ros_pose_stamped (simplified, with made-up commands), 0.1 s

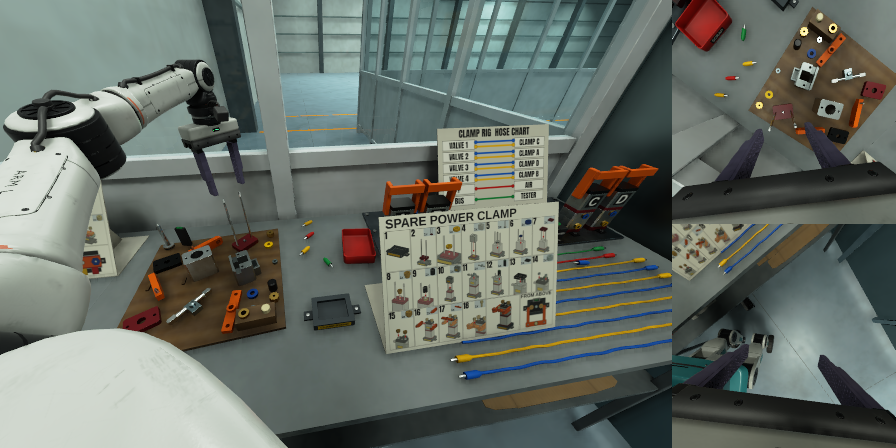R 260 -310 327, 0 0 -100, 0 -100 0, 128. L 449 653 237, 0 -1 -100, -100 -4 0, 76. Base. Head 36 36. Camera 141 52 540, 65 48 -59, 59 -81 0
right_pose: {position: {x: 0.2598, y: -0.3103, z: 0.3274}, orientation: {x: -1.000, y: 0.001, z: -0.001, w: 0.000}}
right_gripper: {position: 0.1280}
left_pose: {position: {x: 0.4492, y: 0.6534, z: 0.2365}, orientation: {x: 0.720, y: -0.694, z: 0.003, w: 0.004}}
left_gripper: {position: 0.0760}
base: {forward: 0.0000, left: 0.0000, turn_left: 0.000}
head: {pan: 0.629, tilt: 0.630}

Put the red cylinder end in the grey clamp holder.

right_pose: {position: {x: 0.2596, y: -0.3104, z: 0.3274}, orientation: {x: -1.000, y: 0.001, z: 0.000, w: 0.000}}
left_pose: {position: {x: 0.4510, y: 0.6558, z: 0.2285}, orientation: {x: 0.717, y: -0.698, z: 0.000, w: -0.001}}
head: {pan: 0.629, tilt: 0.631}
